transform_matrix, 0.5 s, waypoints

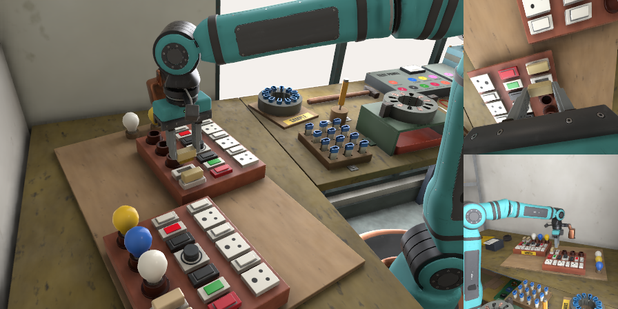R 662 -199 121, 0 0 -100, 95 30 0, 45. Base. Camera 747 477 568, -23 -80 -56, -97 26 3
matrix: -0.299 0.954 -0.001 0.662 0.954 0.299 0.002 -0.199 0.002 0.000 -1.000 0.121; gripper: 0.045
base: 0.000 0.000 0.000

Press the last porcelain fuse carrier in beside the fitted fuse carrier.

matrix: -0.311 0.950 0.000 0.664 0.950 0.311 -0.003 -0.201 -0.003 -0.001 -1.000 0.101; gripper: 0.034
